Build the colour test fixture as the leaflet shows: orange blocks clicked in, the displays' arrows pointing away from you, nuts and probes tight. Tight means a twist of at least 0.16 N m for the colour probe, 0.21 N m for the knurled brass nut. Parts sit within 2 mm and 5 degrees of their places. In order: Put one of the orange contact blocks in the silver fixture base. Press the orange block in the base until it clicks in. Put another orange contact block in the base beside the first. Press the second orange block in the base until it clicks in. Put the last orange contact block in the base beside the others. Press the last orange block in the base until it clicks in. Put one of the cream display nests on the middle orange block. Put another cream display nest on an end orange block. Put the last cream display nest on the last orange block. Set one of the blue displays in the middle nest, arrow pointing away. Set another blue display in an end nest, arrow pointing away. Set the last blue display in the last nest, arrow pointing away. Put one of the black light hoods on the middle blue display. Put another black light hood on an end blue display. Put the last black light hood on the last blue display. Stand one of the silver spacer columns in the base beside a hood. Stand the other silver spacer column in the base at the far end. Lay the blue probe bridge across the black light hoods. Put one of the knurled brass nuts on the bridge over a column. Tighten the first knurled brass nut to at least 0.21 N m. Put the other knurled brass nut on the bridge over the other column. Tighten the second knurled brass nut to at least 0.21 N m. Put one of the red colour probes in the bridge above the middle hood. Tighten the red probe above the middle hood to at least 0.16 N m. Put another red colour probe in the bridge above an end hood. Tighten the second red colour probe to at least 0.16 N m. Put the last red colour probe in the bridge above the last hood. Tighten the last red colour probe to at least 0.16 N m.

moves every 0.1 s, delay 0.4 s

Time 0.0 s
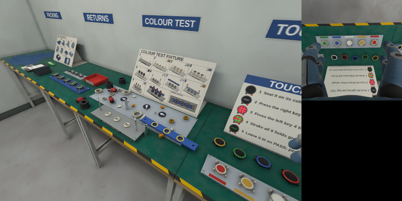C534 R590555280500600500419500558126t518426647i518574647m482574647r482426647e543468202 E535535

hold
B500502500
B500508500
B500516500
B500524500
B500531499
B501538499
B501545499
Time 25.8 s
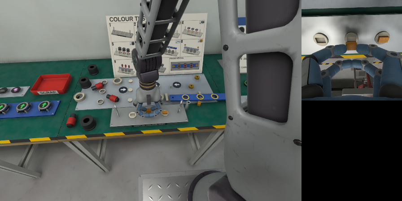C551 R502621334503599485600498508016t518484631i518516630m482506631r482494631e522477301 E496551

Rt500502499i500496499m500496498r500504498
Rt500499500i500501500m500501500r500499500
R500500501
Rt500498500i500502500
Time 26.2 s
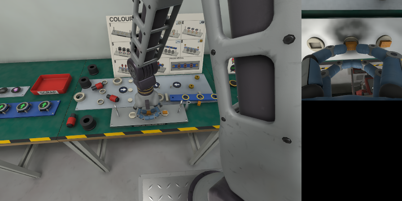C551 R502626334508599490599493509016t518484631i518516630m482506631r482494631e518479303 E496551

Rt500498500i500503500m500502499r500498499
Rt500497500i500504500m500506499r500494499
Rt500495499i500507500m500512499r500488499
Rt500493500i500509500m500514500r500486500
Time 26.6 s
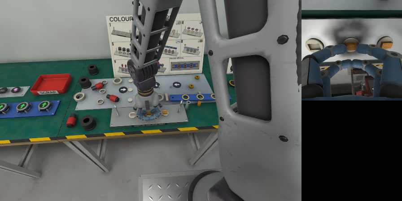C551 R502627334508599490599493509017t518483631i518516630m482507632r482493632e518480303 E496551

Rt500496500i500506500
Rt500499500i500502500
Rt500502500i500499500
Ri500498500
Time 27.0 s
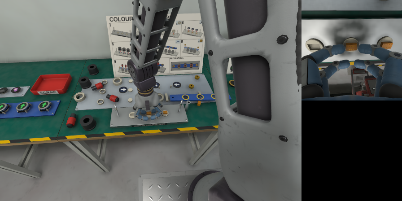C551 R502627334508599490599493509027t518479631i518522631m482514631r482486630e518480304 E496551

Rt500501500i500497500
hold
hold
R497496499
R494494499
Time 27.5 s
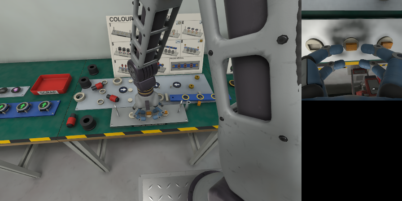C551 R502627334508599490599493509030t518478631i518524631m482523631r482477631e518480304 E496551

R489497499
R486503498
R490507498
R496509500
R499509500
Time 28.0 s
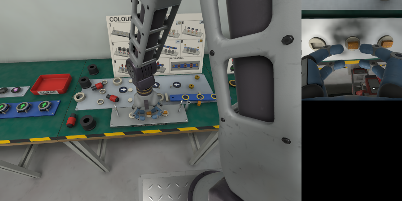C551 R500625334508599490599493509029t518478631i518523631m482523631r482477631e517479302 E496551

R500510500500500500500
Ri500500504
Ri500500506
Ri500501507
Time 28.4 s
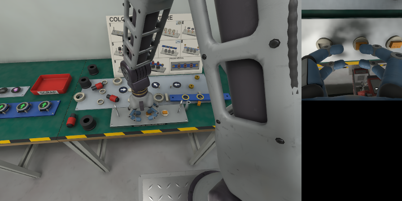C551 R496627334508599490599493509029t518478631i518522629m482523631r482477631e514481303 E496551

Ri500501508
R499506500i500501508
R499502500i500501509
R499496500
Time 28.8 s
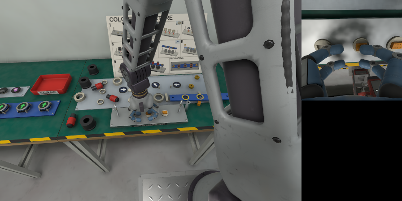C551 R497628334509599491599492509029t518478631i518522626m482523631r482477631e514481304 E496551

R500487500
R500480500
R500480500i500500498
R500486500i500499496
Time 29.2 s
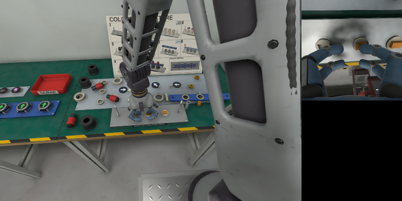C551 R496627334509599491599492509029t518478631i518522630m482523631r482477631e514481303 E496551

R500493500i500499496
R500497500
Ri500500499
hold
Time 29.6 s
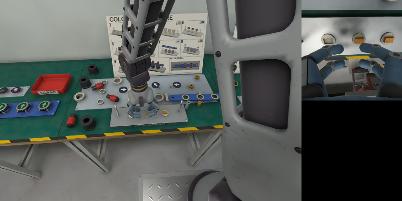C551 R496620334508599490599493509030t518478631i518523634m482523631r482477631e517477298 E496551

hold
Rt500494506i500506506m500506506r500494506
Rt500483513i500522515m500522515r500479515
Rt500464516i500540516m500540516r500461516
Rt500457510i500544509m500543509r500457509
hold
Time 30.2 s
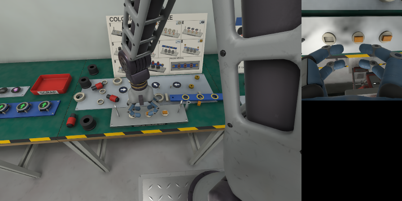C551 R496619334508599490599493509029t518478631i518522631m482523631r482477631e518476297 E496551

Rt500482498i500515498m500515498r500484498
Rt500494499m500505499
hold
R500499500t500505500i500499500m500498500r500502500
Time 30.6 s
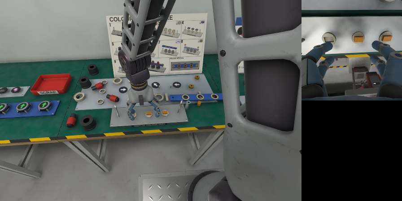C551 R496619334508599490599493509100t518444648i518559648m482559648r482442648e518476297 E496551

R502495501t500509500i500495500m500494500r500506500
R505490501t500511500i500491500m500491500r500509500
R507485501t500510500i500490500m500490500r500510500
R508482502t500507500i500490500m500490500r500510500
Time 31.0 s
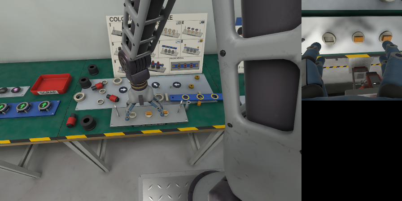C551 R496619334508599490599493509126t518426647i518574647m482574647r482426646e518476297 E496551

R509482503501501500500t500505500i500490500m500489500r500511500
R510482503t500504500i500489500m500489500r500511500
R511483502t500505500i500489500m500489500r500512500
R511483503t500506500i500489500m500489500r500511500
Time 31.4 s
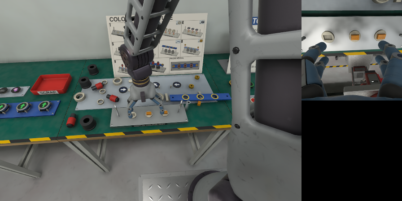C551 R499613334508599490599493509108t518440647i518563647m482563647r482437647e521474294 E496551

R512484503500501501500t500507500i500489500m500489500r500512500
R514486504t500507500i500489500m500489500r500512500
R516488504501501500500t500508500i500489500m500488500r500512500
R517491504t500508500i500488500m500488500r500512500
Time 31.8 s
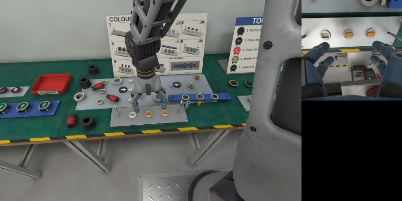C551 R504605335508599491599493508087t518447647i518549647m482548647r482452647e528469288 E496551

R518494505501501500500t500509500i500488500m500488500r500512500
R519497505t500509500i500488500m500488500r500512500
R520499505501501501500t500509500i500488500m500488500r500512500
R520500505t500510500i500494500m500494500r500505500
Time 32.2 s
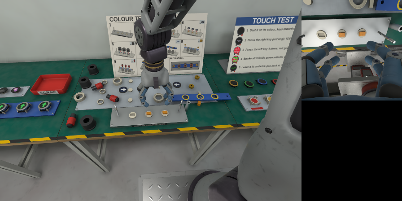C551 R509600337507599492600494507067t518455647i518538647m482537647r482464647e532468284 E496551

R520500506t500511500i500494500m500494500r500505500
R520500506501501500500t500511500i500496500
R520500505t500506500
R520500504501501501500t500506500
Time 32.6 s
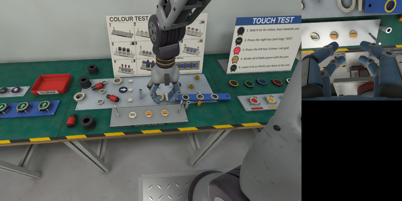C551 R518599339505600493600495505042t518466647i518524647m482523647r482478647e536467283 E496551

R520500505t500504498i500495498m500495498r500505498
R520500505501501500500t500507497i500490496m500490496r500510496
R519500506501501500500t500502500i500501500m500501500r500499500
R520500505501501500500i500503501r500496501
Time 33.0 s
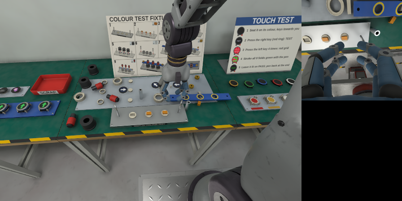C551 R527599341504600494600496504026t518477647i518519647m482519647r482481647e539466282 E496551

R520500505501501500500m500506502
R520500505501501500500
R520500505501501500500
R520500505501501501500
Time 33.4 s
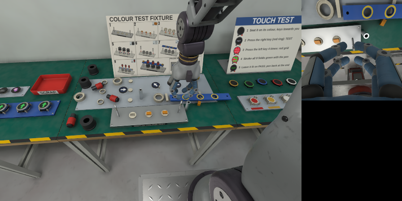C551 R535599343503600495600497503016t518483646i518515645m482514645r482485645e543466283 E496551

R519501505
R519503505501501500500
R518506505501501500500
R518509505501501500500
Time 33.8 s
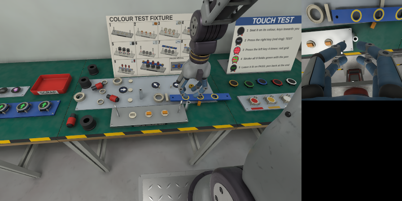C551 R544599345502600497600498501021t518482647i518518646m482518646r482481646e546466283 E496551

R516512505
R514514504501500500500
R512516503501501500500
R512516503501501500500
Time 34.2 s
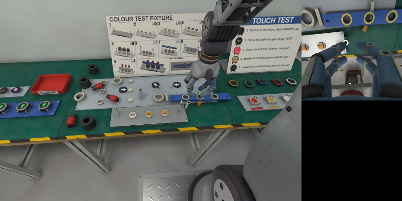C551 R552601347501600498600499500021t518482647i518518646m482518646r482481646e549467285 E496551

R511517503
R510517502
R509518502501500500500
R508518502
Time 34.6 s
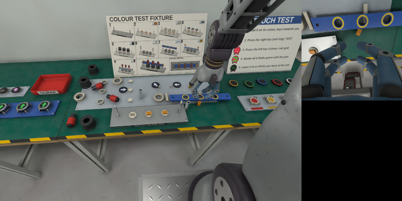C551 R559608349501600499600499498021t518482647i518518646m482518646r482481646e552470293 E496551

R507516502
R506513502500501500500
R503507501
hold
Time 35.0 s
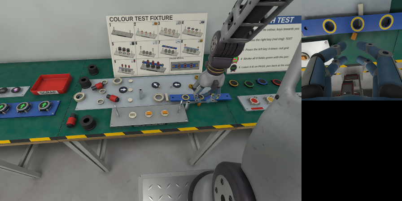C551 R563616350500600500600500498021t518482647i518518646m482518646r482481646e555473300 E496551

hold
R500500500
R500501500
R500506500500500502500
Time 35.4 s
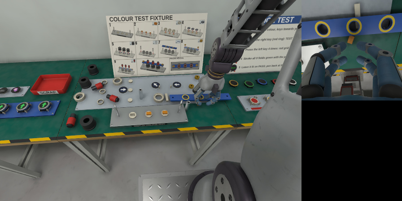C551 R565619351500600500600500498021t518482647i518518646m482518646r482481646e556475303 E496551

R500511500501500503500
R499517500501500503500
R499519499500500502500
R499516500
R499511500500500501500
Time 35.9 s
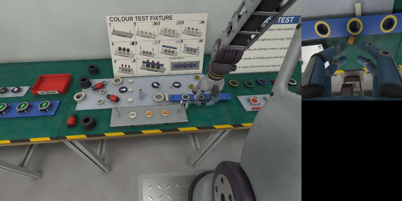C551 R564621351499600500600501498021t518482647i518518646m482518646r482481646e556475304 E496551

R500506500
hold
hold
Rt500502500i500499500m500499500r500501500
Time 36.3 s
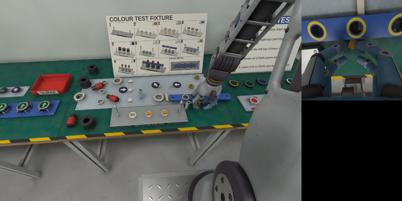C551 R564628350496600500600504497021t518482647i518518646m482518646r482481646e558479310 E496551

Rt500505500i500496500m500495500r500504500
Rt500505500
Rt500505500i500496500m500495500r500504500
Rt500501500i500501500m500495500r500504501
Rm500495500r500504501
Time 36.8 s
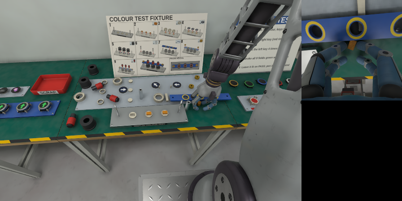C551 R564629350496600500600504498019t518483647i518518646m482518646r482482646e559480311 E496551

Rm500495500r500504500
Rm500495500r500506500
Rm500495500r500506500
Rm500495500r500505500
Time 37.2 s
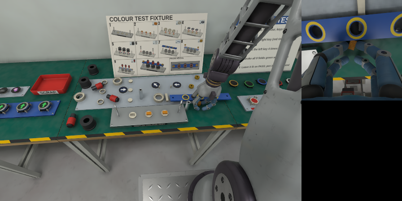C551 R564629350496600500600504498015t518486647i518516647m482512647r482486647e559480311 E496551

Rt500503499i500497499m500497499r500503498
Rt500508497i500491497m500492495r500508495
Rt500512495i500485494m500486492r500514492
Rt500511495i500484493m500485492r500515492
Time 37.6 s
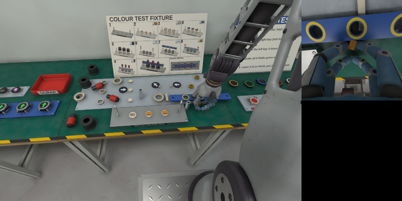C551 R564629350496600500600504498015t518486647i518517647m482507647r482492647e559480311 E496551

Ri500484494r500515493
Ri500484494
hold
hold
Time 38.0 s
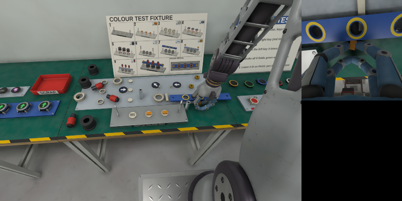C551 R564629350496600500600504498010t518489646i518515646m482505645r482494646e559480311 E496551

hold
R500499499
R500499497
R500498496
R500496496
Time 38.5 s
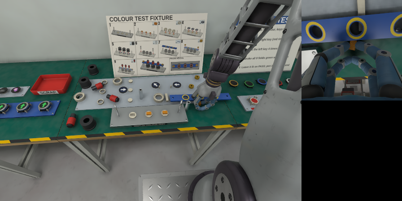C551 R564629350496600500600504498010t518489646i518515646m482505645r482494645e559480311 E496551

R500492497
R500489498
R500486499
R500485500
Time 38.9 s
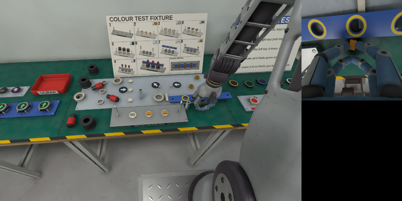C551 R564628349496600500600504498010t518489646i518515646m482505645r482494645e558479310 E496551

R500490500
hold
hold
R498494499500498500500
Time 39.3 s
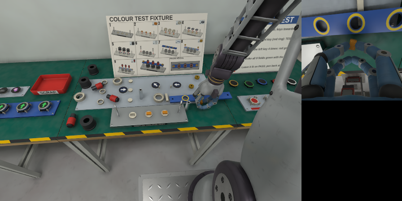C551 R564623349496600500600504498010t518489646i518515646m482505645r482494645e558477306 E496551

R494486499500496500500
R488474498500492500500
R482464497500487500500
R473457496501481500500
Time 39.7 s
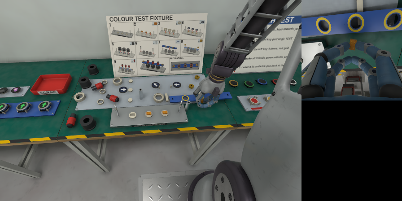C551 R564621348496600500600504498010t518489646i518515646m482505645r482494645e557475304 E496551

R465459495501475500500
R455471493501469501500
R448485492501464501500
R444495492501460501500
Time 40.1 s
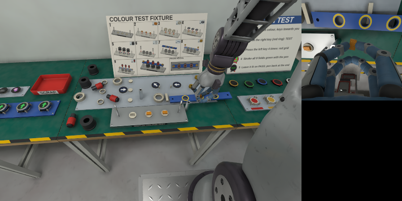C551 R558608348496600500599504513010t518489646i518515646m482505645r482494645e553470294 E496551

R442499492501459502500
R442501492501459502500
R442501492501459502500
R442502492500459503500
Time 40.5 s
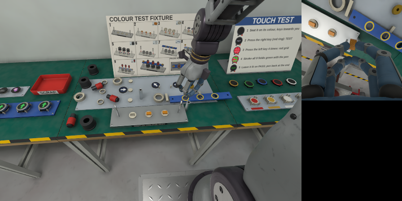C551 R537597345496600500581503559010t518489646i518515646m482505645r482494645e546465281 E496551

R443504492500459503500
R448515493500463502500
R455528494499469502500
R468538496499478502500
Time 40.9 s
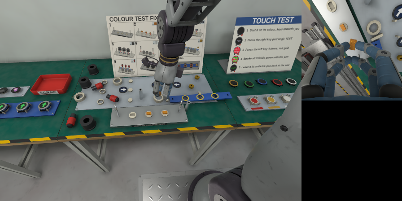C551 R512597342495600499531503595010t518489646i518515646m482505645r482494645e539466280 E496551

R480540498500486502500
R491532500
R497520500500498501500
R500509500
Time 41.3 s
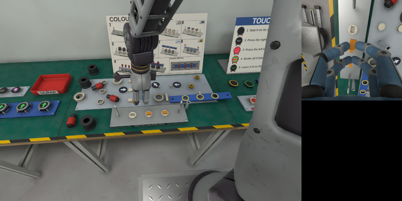C551 R490608339494600495477504597010t518489646i518515646m482505645r482494645e524471290 E496551

hold
Rt500509496i500484493
R500501500
hold
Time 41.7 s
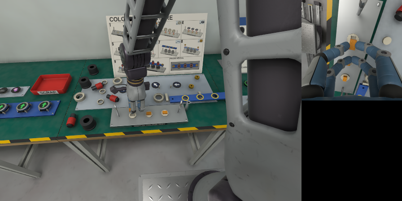C551 R487617338493600494471504596010t518489646i518515646m482505645r482494645e519476297 E496551

R500505500
R500510500
R499514500
R499514500
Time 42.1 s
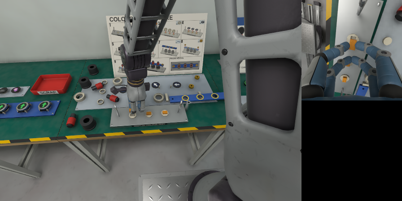C551 R487618338493600494471504596010t518489646i518515646m482505645r482494645e519476297 E496551

R500512499
R500508500t500507497i500488495m500489495r500511495
R500504500t500502499i500496498m500496498r500504498
Rt500499500i500501500m500501500r500499500
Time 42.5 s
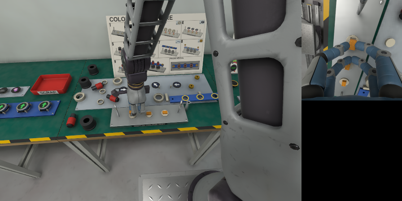C551 R487622338493600494472504596010t518489646i518515646m482505645r482494645e517478300 E496551

hold
Rt500499500i500501500m500501500r500499500
hold
Rt500497500i500503500m500503500r500498500
